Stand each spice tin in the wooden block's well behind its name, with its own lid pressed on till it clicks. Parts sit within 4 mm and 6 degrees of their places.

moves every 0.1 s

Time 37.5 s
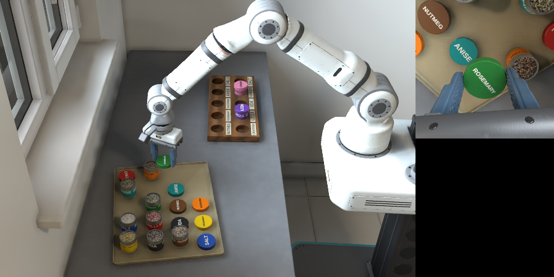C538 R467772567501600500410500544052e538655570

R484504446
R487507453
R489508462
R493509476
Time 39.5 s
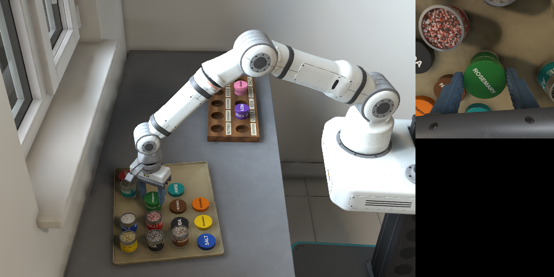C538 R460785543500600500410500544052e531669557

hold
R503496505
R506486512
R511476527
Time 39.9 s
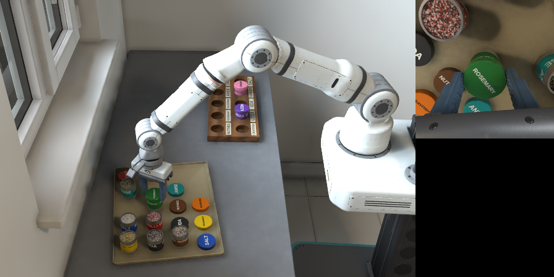C538 R461782546500600500410500544052e532667558

R517474540500501500500
R521480549
R523488553500502499500
R523493554500502499500
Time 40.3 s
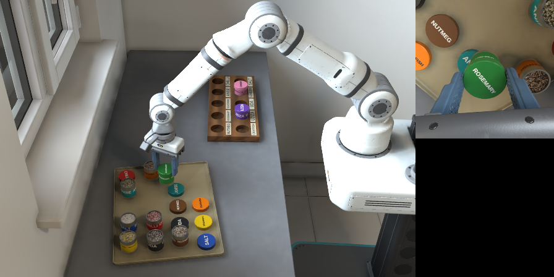C538 R470775567500600500411500546052e538655569

R523496554500502500500
R523498554500502500500
R523499554500502500500
R524499554501502499500
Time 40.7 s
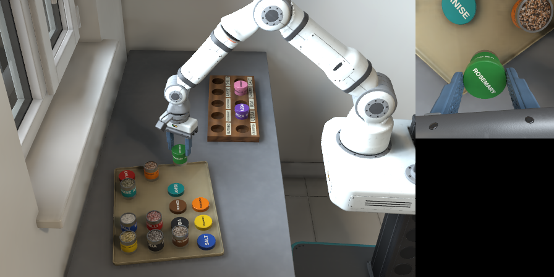C538 R479775590500600499413500549052e543649581

R523499554501502500500
R523499554500502500500
R523499554500502500500
R523500554500502499500
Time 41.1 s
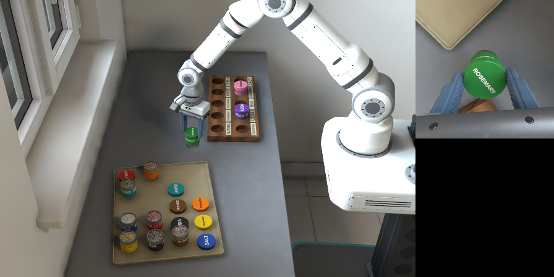C538 R488774610500600499414500551052e548646594

R523500553501502499500
R523500554501502500500
R523499554501502500500
R524499554500502500500
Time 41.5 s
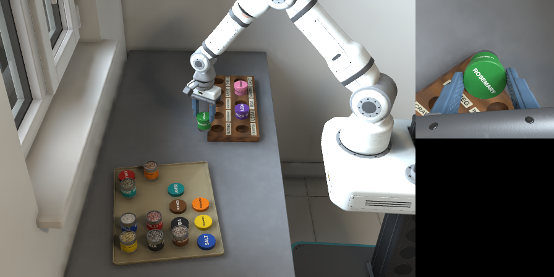C538 R499774635500600500415500553052e553646606

R523500553500502500500
R522500551500502500500
R520500546501502500500
R515499536501502500500
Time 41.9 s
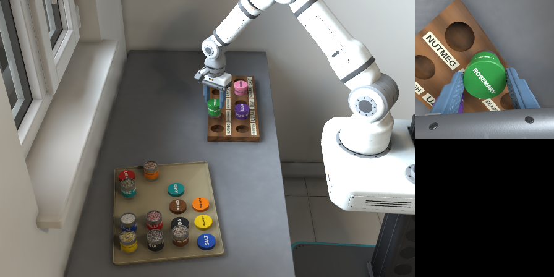C538 R508775656500600500417500556052e558647618

R510499525
R505499514
R503500507500501499500
hold
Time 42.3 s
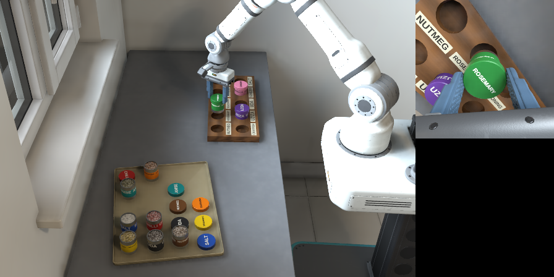C538 R510774661500600500418500557052e560648621

R501500501
hold
hold
hold
R500504498
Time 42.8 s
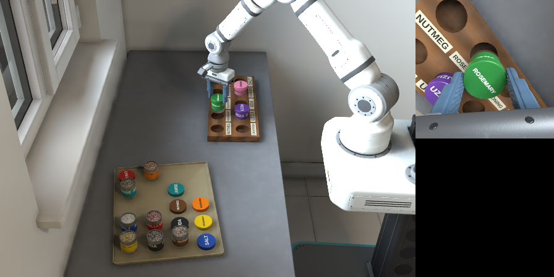C538 R510775661500600500418500557052e560648622

R500509496
R500511496
R499509498
R500507499
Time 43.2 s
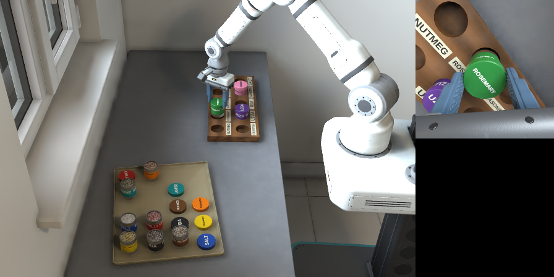C538 R510779660500600500418500557052e558650622

R500507499
R500509500
R500511500
R500510500
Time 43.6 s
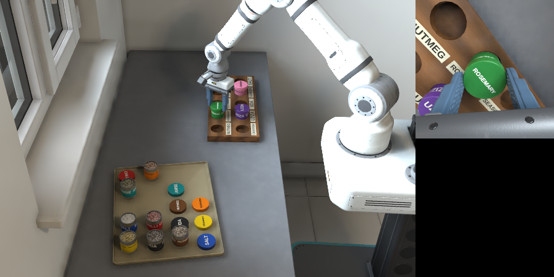C538 R510783660500600500418500557052e557653623

R500508500500500501500
hold
R501501500
hold
hold
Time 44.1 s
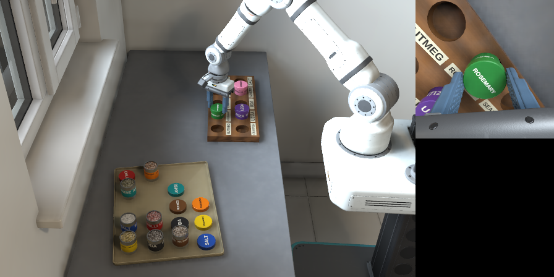C538 R510784660500600500418500557052e556654624

R500500500500500500514
hold
hold
hold
hold
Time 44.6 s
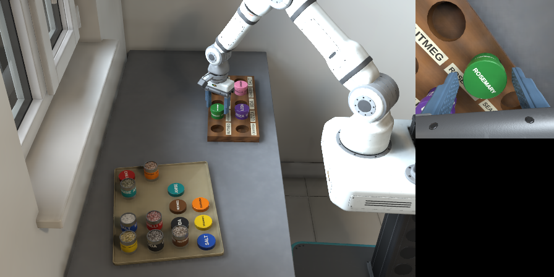C538 R510785660500600500418500557066e556654624

hold
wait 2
R500489498
R498479493
R493479479500503500500
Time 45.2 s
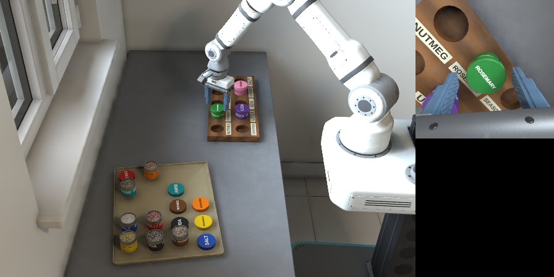C538 R509779658499600500418500557066e558651622

R487487464500506499500
R482495453500509499500
R481498448500511500500
R481499446500512501500
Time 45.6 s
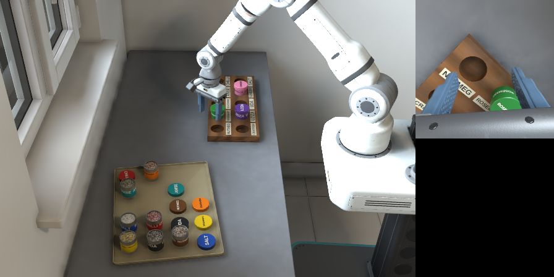C538 R502777638500600500427500568066e554647611

R481499445500512500500
R480500444500512500500
R480501444500513500500
R480500445499513500500
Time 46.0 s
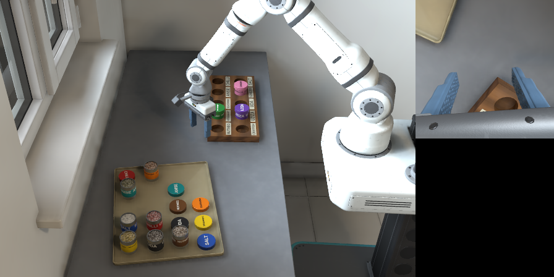C538 R494777615500600501441499580066e550646598

R480500445499512500500
R480500445500512500500
R480501445500512501500
R480502446499513501500
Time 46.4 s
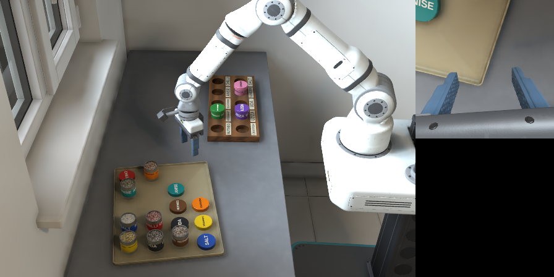C538 R485777591500600501456499590066e545647585

R481505446499513500500
R481511447500512500500
R482517450500512500500
R486522462499510500500
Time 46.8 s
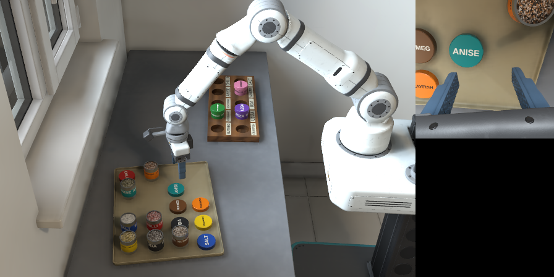C538 R477783570500600501473500596066e539653573

R491524475499508501500
R496520487500505501500
R498514495500503501500
hold
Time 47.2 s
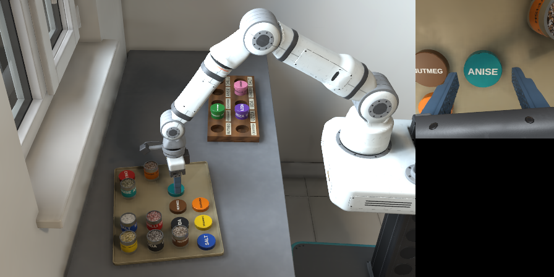C538 R475790565500600500479500598066e535660569

R500502501
hold
hold
R501507498
R501513496
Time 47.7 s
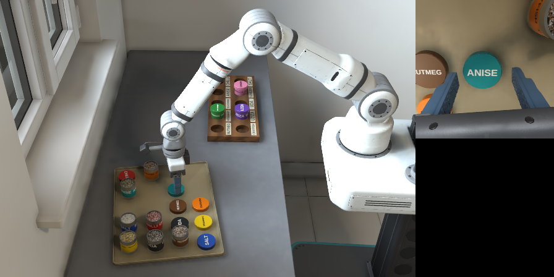C538 R476791565499600500479500598066e534661569

R501514497
R500510499500500499460
R500505500500500500460
R500503500500500500460
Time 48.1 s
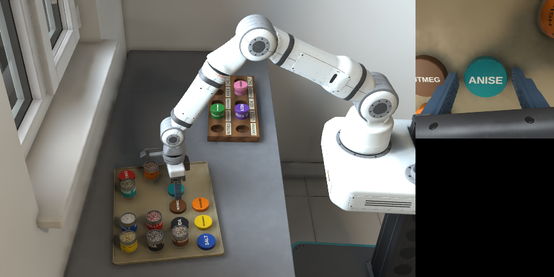C538 R476796564500600500479500598063e532664568

R500501500500500500460
R500500501500500500460
R500500501500500500490
R501500500500500500490
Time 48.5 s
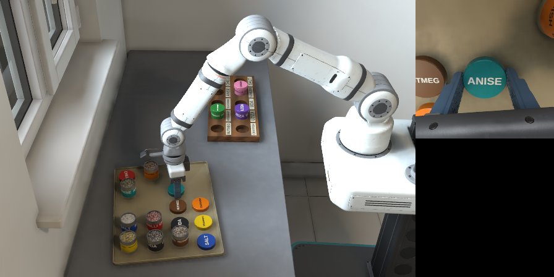C538 R476796564500600500479500598052e532664568

R501500500500500500490
hold
R500500500
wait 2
R498488500
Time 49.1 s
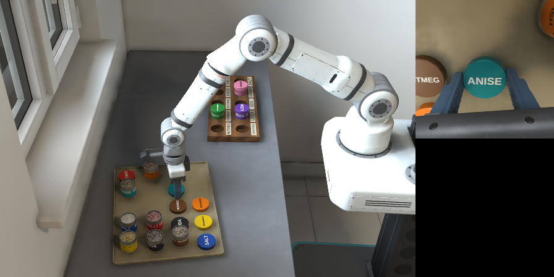C538 R476796564500600500479500598052e532664568

R494475499
R482464498
R469461496
R457468494
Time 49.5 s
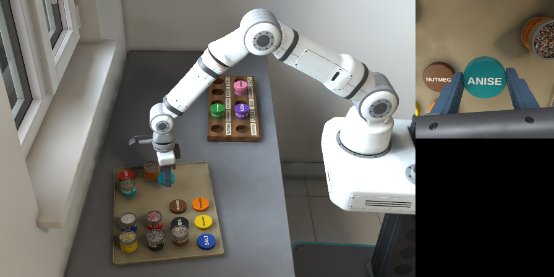C538 R466781563500600500479500598052e535660568

R449478493
R447489493
R450495493
R462499495
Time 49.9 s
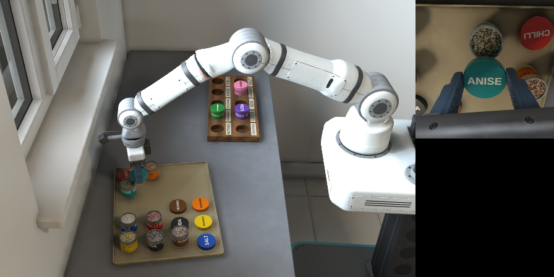C538 R445777560501600500479500598052e528673567

R473499496
R485500498
R492500499
hold
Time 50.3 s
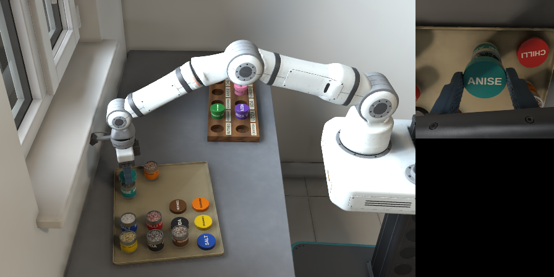C538 R440777559500600500479500598052e525681566

hold
hold
R499507500500501500500
R498515501
R498517501
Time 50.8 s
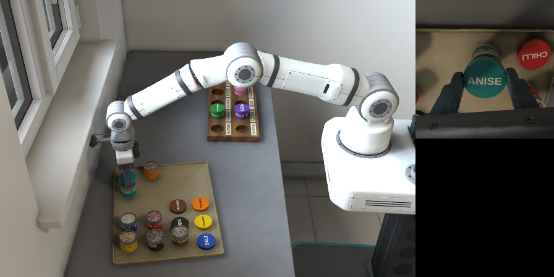C538 R439780560500600500480500598052e524684566

R500513501
R501509500
R500508500
R500508500
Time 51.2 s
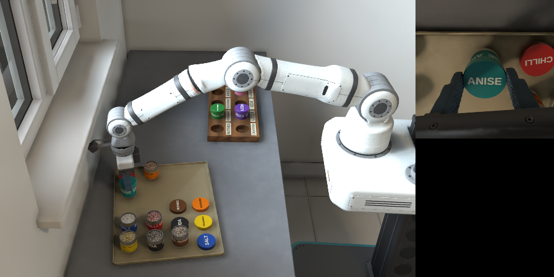C538 R439785560500600500480500598052e523687566

R500507500
R501508500
R501509500
R501509500
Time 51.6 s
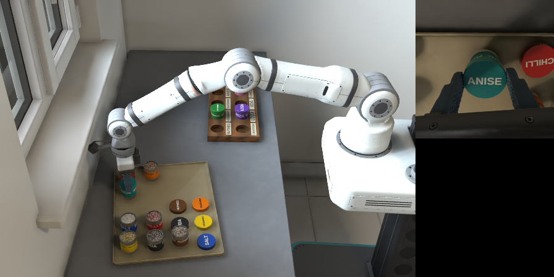C538 R439785560500600500480500598052e523688566

hold
hold
R501496501
R502482504
R507465513
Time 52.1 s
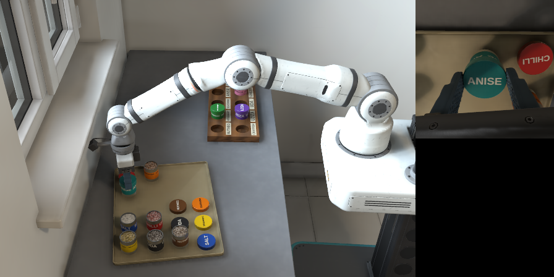C538 R439781561500600500480500598052e523685567

R514456524
R519463537500501500500
R523476545
R526488550500502499500
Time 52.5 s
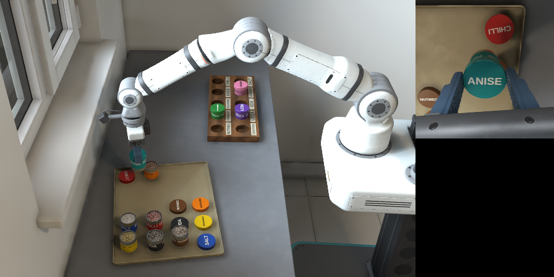C538 R448768577500600500481500598052e530669574

R527495552
R527499553500502500500
R527499552
R528498552500502500500
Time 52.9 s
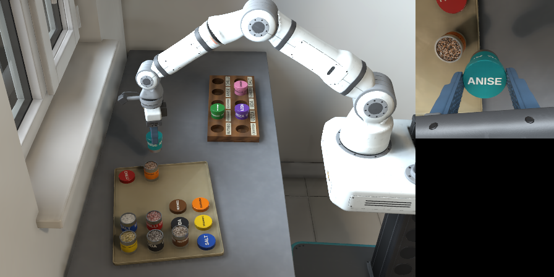C538 R459767599500600500483500599052e536659586

R528499552
R527500552
R527500552501502500500
R527500552
